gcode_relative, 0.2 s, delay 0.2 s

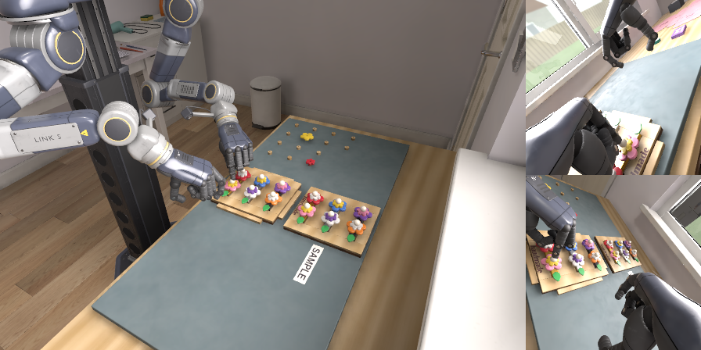R 388 -191 127, 0 0 -100, 82 57 1, 39, tips 15 9 115, 15 84 117, 6 43 74, -10 41 66, -22 39 60. L 362 -22 70, 20 -26 -95, -75 59 -32, 0, tips 21 -45 81, 17 -48 125, 6 -43 74, -10 -41 66, -23 -39 60. Base. Camera 798 -617 614, -40 69 -60, 88 48 -3

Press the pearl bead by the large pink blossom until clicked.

T1 G91 G1 X0.3 Y0.1 Z-0.1 A0.0 B0.0 C0.0 S39.6
T2 G91 G1 X0.4 Y0.0 Z11.4
